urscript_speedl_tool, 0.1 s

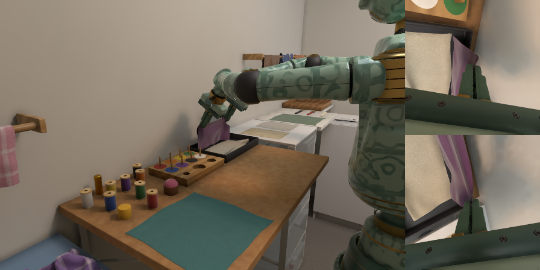R 115 253 1241, -39 87 31, -69 -50 52, 2. L 1 250 1078, -41 86 32, -67 -52 53, 2. Base. Camera 1238, 0 26 96, 100 1 0

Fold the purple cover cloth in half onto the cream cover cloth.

speedl(in_tool([-0.006, -0.061, 0.006, 0.00, 0.00, 0.00]), a=5) # right
rq_move(255) # right
speedl(in_tool([0.000, -0.053, 0.012, 0.00, 0.00, 0.00]), a=5) # left
rq_move(255) # left
set_base([0.000, 0.000, 0.00])
